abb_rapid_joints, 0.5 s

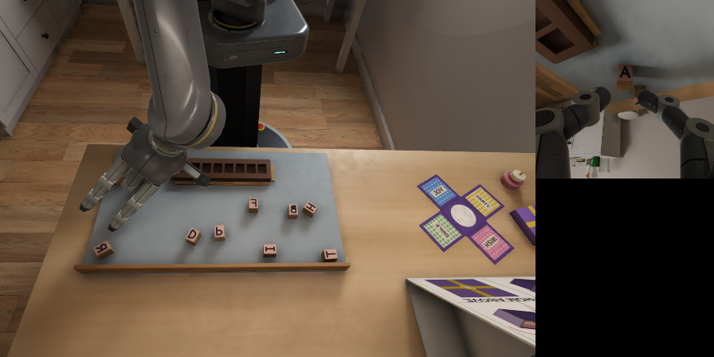R joints 43 32 27 116 -71 73 40, 417 -278 867, -34 -40 -85, 74 -68 2, 30, tips 0 -28 176, 30 124 157, 0 25 178, -30 124 157. Torso joints 696. Camera 824 -160 1406, -51 20 -84, 27 96 7
MoveAbsJ [42.9,31.8,26.8,115.8,-70.9,73.0,40.2], vmax, fine, tool0;
g_MoveTo 29.7;
Set_thumb [0.0,-27.8,176.3];
Set_index [30.3,124.5,156.9];
Set_middle [0.0,25.2,178.2];
Set_ring [-30.3,124.5,156.9];
Set_torso [696.1];

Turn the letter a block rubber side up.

MoveAbsJ [41.8,35.0,25.5,115.9,-72.5,70.5,43.9], vmax, fine, tool0;
g_MoveTo 18.5;
Set_thumb [0.0,-21.4,176.3];
Set_index [30.3,124.6,156.8];
Set_middle [0.0,20.7,178.2];
Set_ring [-30.3,124.6,156.8];
